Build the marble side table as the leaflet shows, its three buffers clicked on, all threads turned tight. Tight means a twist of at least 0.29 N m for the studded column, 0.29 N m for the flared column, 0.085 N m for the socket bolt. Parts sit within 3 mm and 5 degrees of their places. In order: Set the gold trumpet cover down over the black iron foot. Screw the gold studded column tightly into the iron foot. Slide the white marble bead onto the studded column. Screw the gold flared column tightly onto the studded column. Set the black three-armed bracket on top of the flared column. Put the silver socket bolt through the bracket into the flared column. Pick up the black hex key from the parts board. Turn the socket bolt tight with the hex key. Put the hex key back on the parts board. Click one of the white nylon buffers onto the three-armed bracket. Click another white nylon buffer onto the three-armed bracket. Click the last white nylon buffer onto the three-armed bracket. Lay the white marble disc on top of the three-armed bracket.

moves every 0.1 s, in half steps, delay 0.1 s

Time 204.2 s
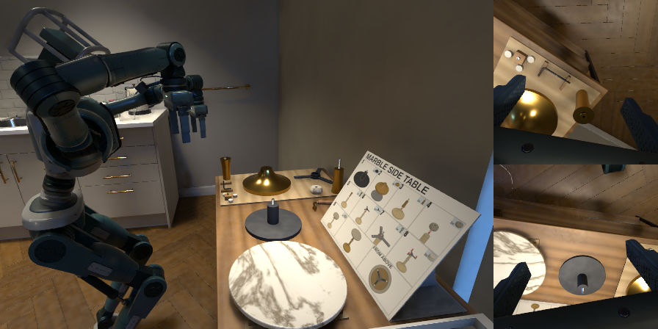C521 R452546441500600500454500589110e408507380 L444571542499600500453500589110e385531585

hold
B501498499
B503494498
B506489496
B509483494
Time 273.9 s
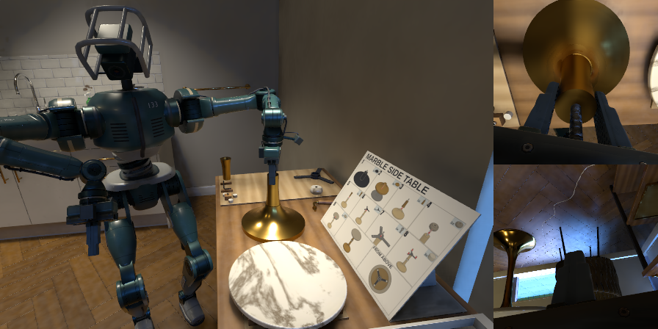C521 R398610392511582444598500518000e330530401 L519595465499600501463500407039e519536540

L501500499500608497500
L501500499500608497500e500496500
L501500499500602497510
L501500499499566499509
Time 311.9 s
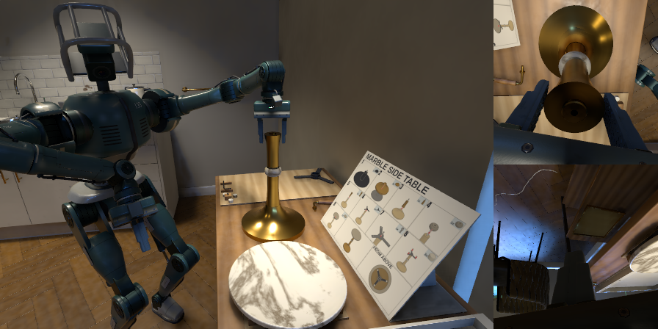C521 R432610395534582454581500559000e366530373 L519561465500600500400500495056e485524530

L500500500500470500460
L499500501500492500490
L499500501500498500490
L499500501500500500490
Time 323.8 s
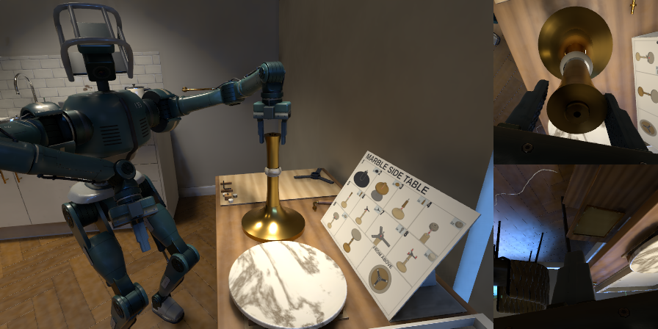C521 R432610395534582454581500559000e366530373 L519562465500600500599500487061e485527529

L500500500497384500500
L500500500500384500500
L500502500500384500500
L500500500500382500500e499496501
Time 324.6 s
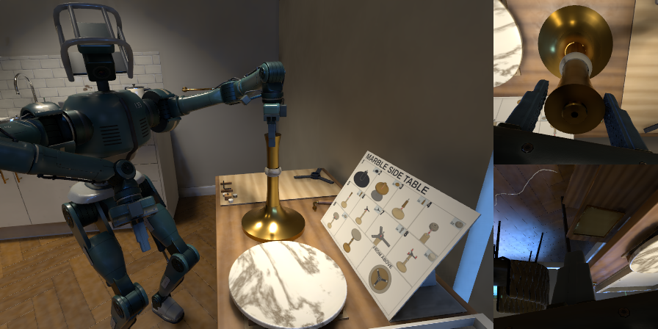C521 R432610395534582454581500559000e366530373 L519562465500600500502500600061e485526530

L500500500499384501500
L500500500499384501500e499496504
L500500500500386500500
L500500500500386500500
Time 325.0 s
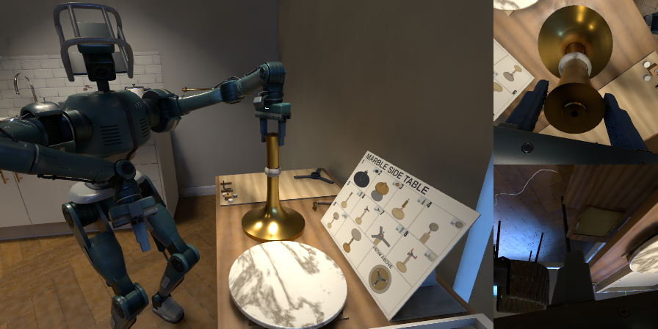C521 R432610395534582454581500559000e366530373 L519562465500600500417500556061e485525530

L500500500500382500500
L500500500500390500460e499494501
L500500500500430500460
L500500500499472499460
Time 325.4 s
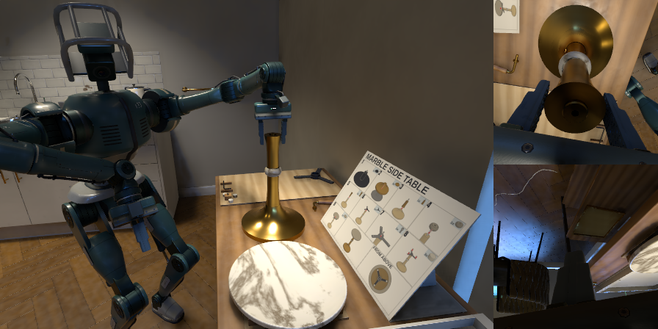C521 R432610395534582454581500559000e366530373 L519562465500600500401500485052e485524530

L499500499500492500460
L500500500500498500490
L499500501500500500490
L499500501500502500490
hold
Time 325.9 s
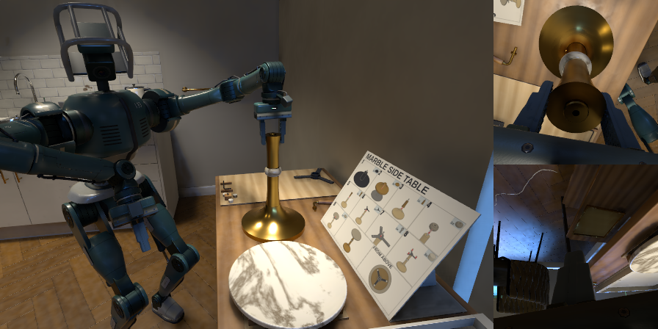C521 R432610395534582454581500559000e366530373 L519562465500600500402500481052e485524530

hold
L499500499500500500500
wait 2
L499500501500546500500
L499500501500592500500
L499500501501608499500e501500499
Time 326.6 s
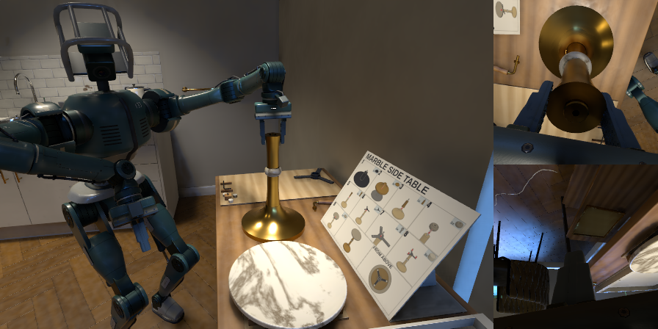C521 R432610395534582454581500559000e366530373 L519562465500600500401500515052e485525530

L497500500501608499500
L497500500500610500500
L497500500500612500500
L497500500500610500500e499498504
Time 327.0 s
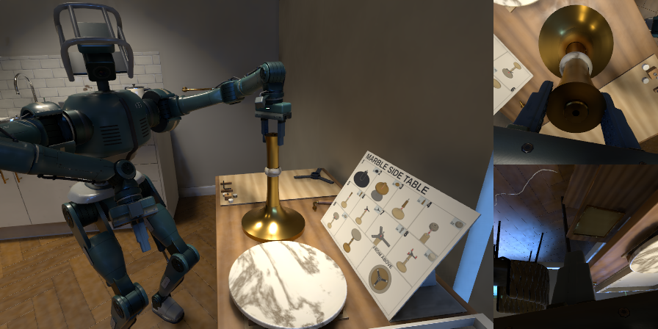C521 R432610395534582454581500559000e366530373 L519562465500600500444500583052e485526529

L497500500500608500500
L497500500501610499500
L496500501501610499500
L496500501500608500500
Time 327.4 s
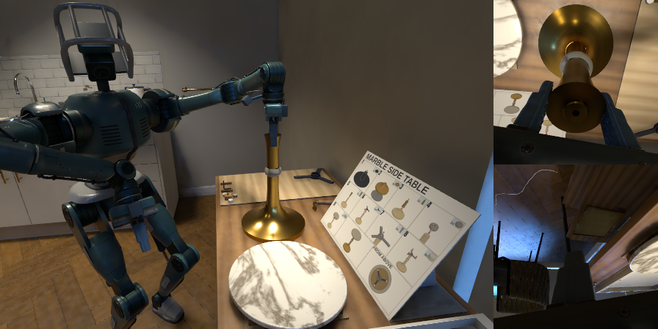C521 R432610395534582454581500559000e366530373 L519562465500600500522500597052e485526529

L497500503500612500500e501498501
L497500503500610500500
L497500503501610499500
L497500503501610499500
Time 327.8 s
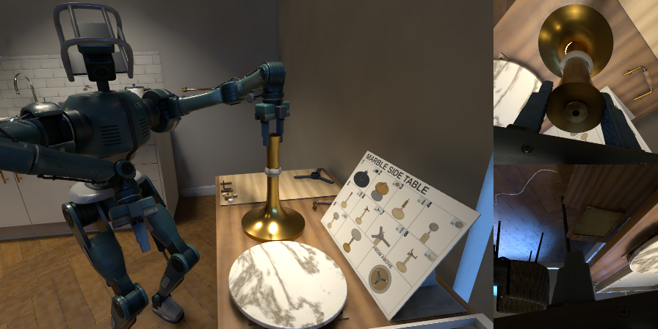C521 R432610395534582454581500559000e366530373 L519562465500600499587500549052e485526529

L497500503501610499500e500498503
L497500503501610499500
L499500504501610499500
L499500504501610499500
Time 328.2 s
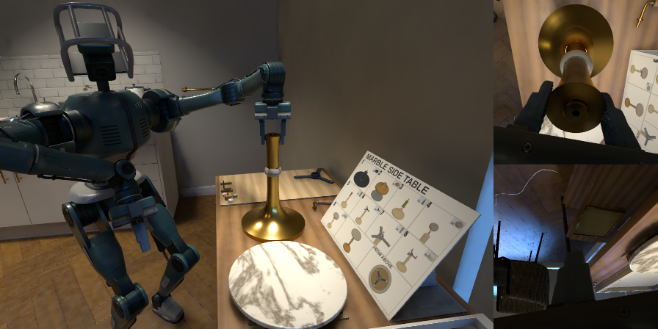C521 R432610395534582454581500559000e366530373 L519562465499600499595501469052e485527529

L499500504501610499500e500498503
L500500503500608497500
L500500503500610497500
L500500503500610497500
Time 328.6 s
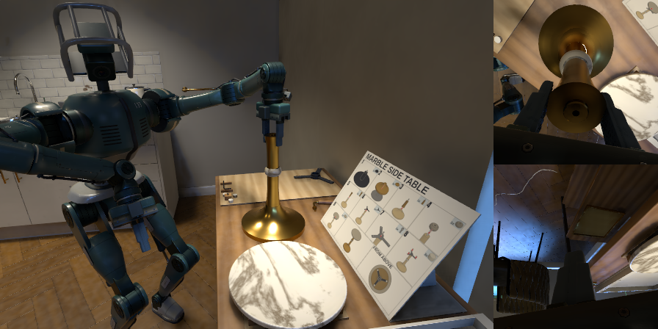C521 R432610395534582454581500559000e366530373 L519562465499600500541500409052e485527529

L500500503500610497500e500496506
L500500503499610499500
L500500503500610500500
L499500501500610500500
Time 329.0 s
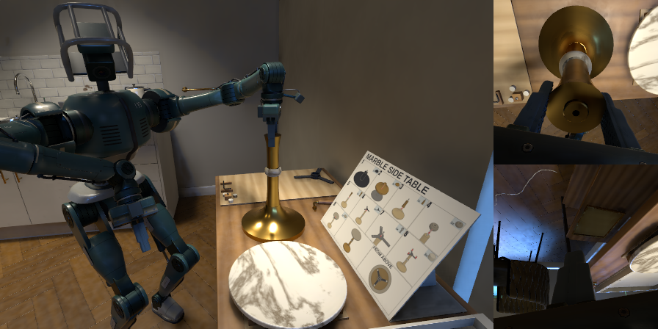C521 R432610395534582454581500559000e366530373 L519562465500600500461500408052e485527529

L500500500500602500510
L500500500500566500509
L500500500500528500500
L501502501500508500500
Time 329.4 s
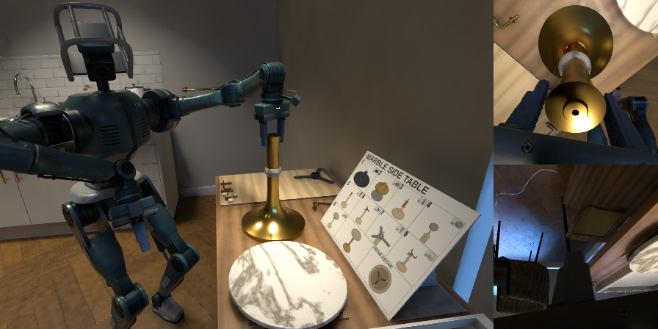C521 R432610395534582454581500559000e366530373 L519562465500600500420500439061e485528529

hold
L500500500
hold
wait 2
L500500500500450500500e499492504
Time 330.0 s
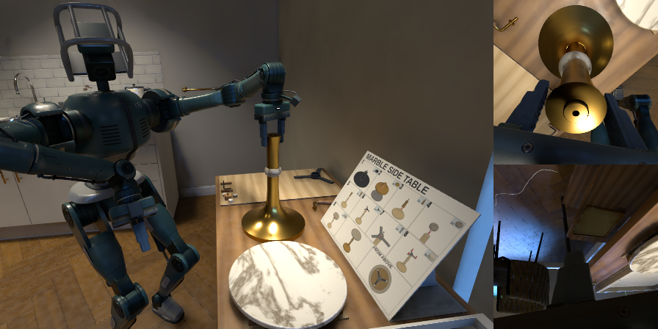C521 R432610395534582454581500559000e366530373 L519562465500600500420500440061e485528529

L500500500500402500500
L500498500500384500500
L500500500500384500500
L500500500500384500500e499498501
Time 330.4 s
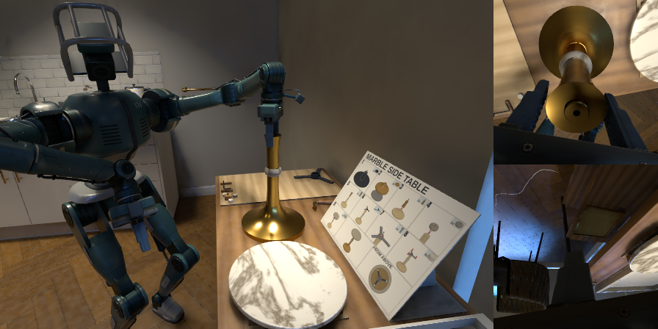C521 R432610395534582454581500559000e366530373 L519562465500600500489500401061e485527529

L500500500500384500500
L500500500500384500500e499496501
L500500500500382500500
L500500500499384499500
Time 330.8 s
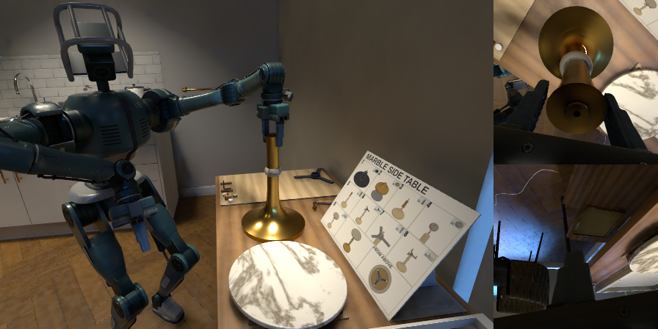C521 R432610395534582454581500559000e366530373 L519562465500600500570500429061e485527529

L500500500499384501500e499496504
L500500500499384501500
L500498500500384500500
L499500501500384500500
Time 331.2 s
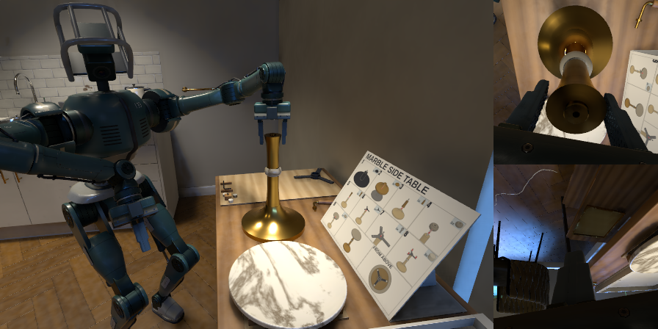C521 R432610395534582454581500559000e366530373 L519562465500600500599500510061e485526529

L500502500500384500500e499494501
L500500500499384501500
L500498500499384501500
L501502501500384500500
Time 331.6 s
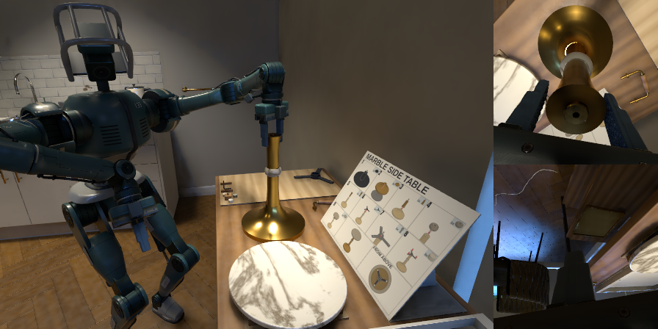C521 R432610395534582454581500559000e366530373 L519562465500600500554500584061e485526530

L500502500500384500500e500498500
L499500499499384501500
L500498500499386501500
L501500501500382500500e499494501
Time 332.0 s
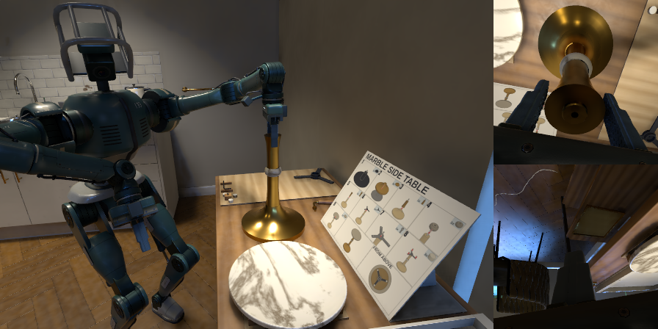C521 R432610395534582454581500559000e366530373 L519562465500600500470500595061e485526530

L500500500500384500500
L499500499500386500500
L500500500500384500500e499494501
L500500500499382499500
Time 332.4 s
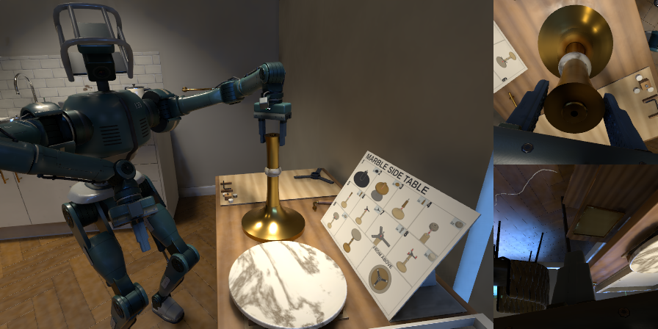C521 R432610395534582454581500559000e366530373 L519562465500600500407500536061e485525530

L500498500499392499460
L500500500500430500460
L500502500500470500460
L500500500500492500460
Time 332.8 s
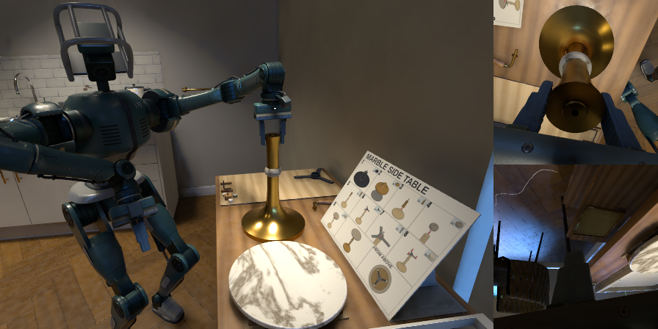C521 R432610395534582454581500559000e366530373 L519562465500600500402500482051e485525530

L499500501500500500490
L497500500500500500490
L497500500500500500490
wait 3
L499500501500548500500
L499500501501594501500e499500501
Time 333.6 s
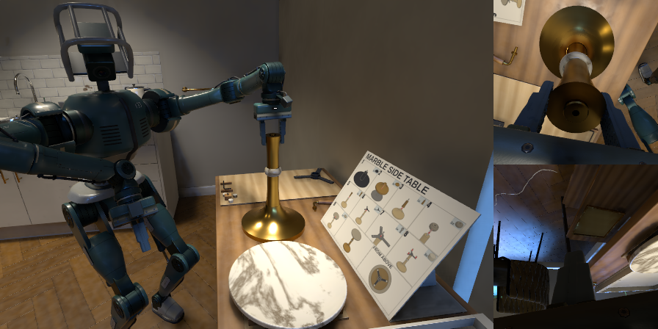C521 R432610395534582454581500559000e366530373 L519562465500600500400500495051e485525530

L497500500501608501500
L497502500500610500500
L497502500500610500500e501498499
L497502500500612500500
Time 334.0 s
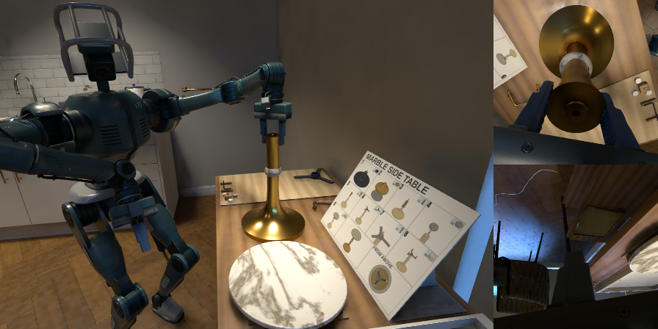C521 R432610395534582454581500559000e366530373 L519562465500600500428500570051e485525530

L497502500501610499500
L497502500501610499500
L497502500500610500500
L496502501500612500500e501498501
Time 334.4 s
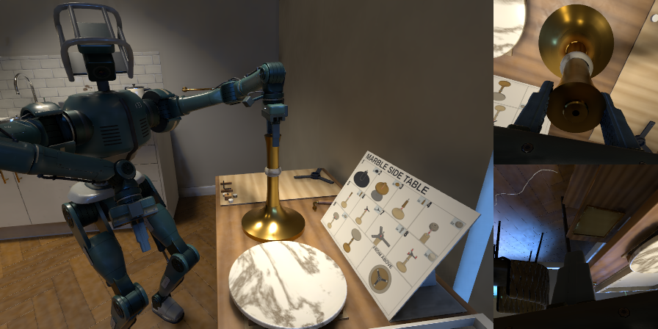C521 R432610395534582454581500559000e366530373 L519562465500600500492500600051e485526530

L496502501501612499500
L497502503501610499500
L497502503501610501500
L497500503503610500500
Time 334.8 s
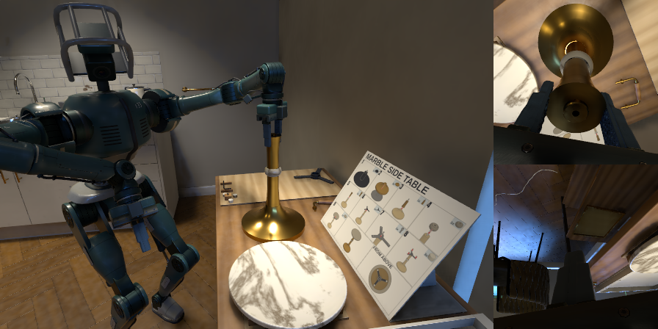C521 R432610395534582454581500559000e366530373 L519562465500600499576500565051e485526530

L497500503503610500500e499498501
L497500503501610499500
L497500503501612499500
L497500503501612499500
